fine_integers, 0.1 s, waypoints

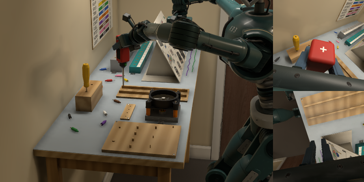R 350 -238 215, 0 -1 -100, 100 0 0, 16. L 565 28 272, 62 -60 -50, -70 -72 0, 42. Base. Camera 181 1768 809, 17 -91 -38, -98 -18 -1
35031,-23797,21514,22134,22194,-153,1580,56473,2767,27168,22543,-9094,13082,4178,0,0,0

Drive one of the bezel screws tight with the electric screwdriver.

34961,-23784,21539,22127,22186,-151,1580,49911,6161,26990,20360,-11808,11778,2816,40,-44,-1
